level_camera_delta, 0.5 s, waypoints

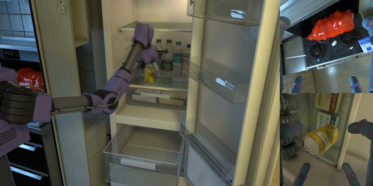R 42 435 1374, 9 86 50, -81 36 -47, 135, tips 0 -80 179, 75 0 179, 0 75 178, -75 0 178. L -1003 199 1577, 13 73 67, 99 -13 -5, 195, tips 0 110 179, 110 0 179, 0 -110 179, -110 0 179. Camera 1674, -1 39 92, 100 2 0

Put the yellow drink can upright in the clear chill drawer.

R508541533499502500483t500509500i491500500m500491500r509500500 L500500500500500500500
